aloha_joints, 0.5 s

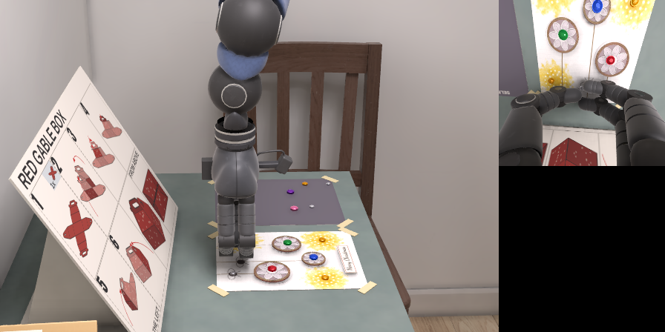R joints -50 127 21 108 -50 12 85, 672 -529 821, 0 0 -100, 64 76 0, 0, tips 0 -12 158, 15 11 161, -15 5 158. Torso joints 640. Base. Camera 1353 211 1426, -63 -66 -42, -73 69 1
[-0.873, 2.219, 0.359, 1.883, -0.872, 0.201, 1.484, 0.00, 0.000, -0.012, 0.158, 0.015, 0.011, 0.161, -0.015, 0.005, 0.158, 0.640, 0.000, 0.000, 0.000]

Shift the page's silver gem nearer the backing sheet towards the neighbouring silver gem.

[-0.901, 2.237, 0.373, 1.876, -0.859, 0.197, 1.500, 0.00, 0.000, -0.009, 0.157, 0.015, 0.004, 0.157, -0.015, 0.006, 0.159, 0.640, 0.000, 0.000, 0.000]
